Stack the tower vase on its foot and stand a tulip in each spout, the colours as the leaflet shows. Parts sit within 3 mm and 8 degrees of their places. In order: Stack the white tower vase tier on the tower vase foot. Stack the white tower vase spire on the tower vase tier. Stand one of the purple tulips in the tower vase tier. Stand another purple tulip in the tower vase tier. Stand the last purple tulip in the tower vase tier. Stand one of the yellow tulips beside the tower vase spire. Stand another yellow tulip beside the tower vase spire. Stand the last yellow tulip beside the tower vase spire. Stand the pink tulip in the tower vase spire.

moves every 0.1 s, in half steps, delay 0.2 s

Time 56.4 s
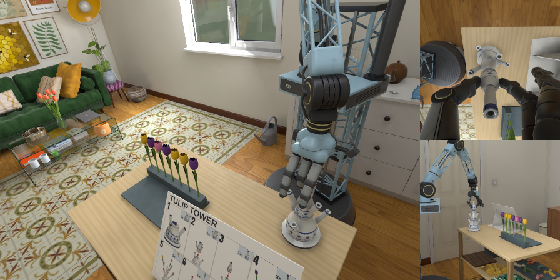C533 R562632381498600499428498430033t500470676i530595676m500527678r470594676e572475458

R499510502
R500506500
R500498500
hold
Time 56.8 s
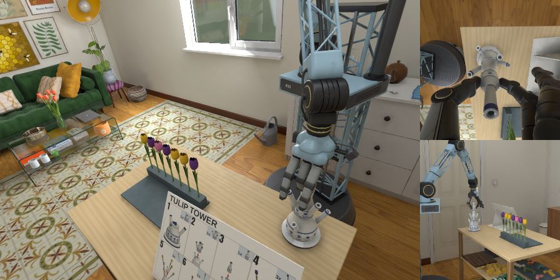C533 R562633381498600499428498430033t500470676i530595676m500527678r470594676e571476457

hold
hold
hold
hold
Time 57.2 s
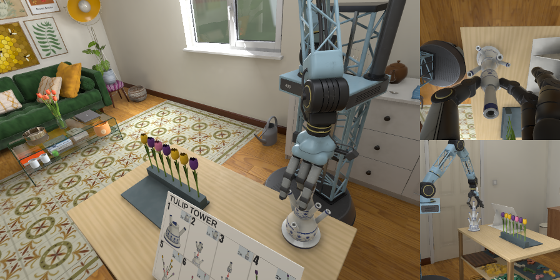C533 R562633381498600499428498430034t500470676i530595676m500528678r470594676e572476457

R500502500t500509497m500487496
R500504500t500502500m500498500
Rt500499500m500501500
hold
Rt500499500
Rt500499500m500501500
Rt500496500i500502499m500504500r500502499
R499494502t500491500i500513493m500509500r500514493
R499476502t500489500i500520489m500511500r500517491
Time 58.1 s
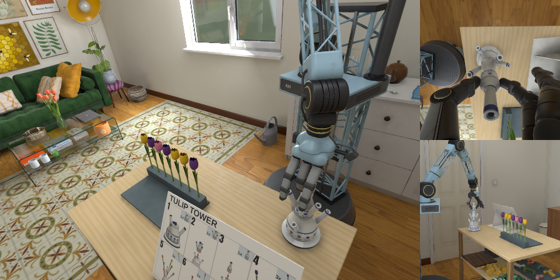C533 R561634381498600499428498430038t500468676i530595676m500530678r470594676e571476457

R494458504t500491500i500517490r500516490
R475442519500502500500i500513491r500516489
R452436533500504500500i500511492r500513490
R430438547500506500500t500499500r500509493
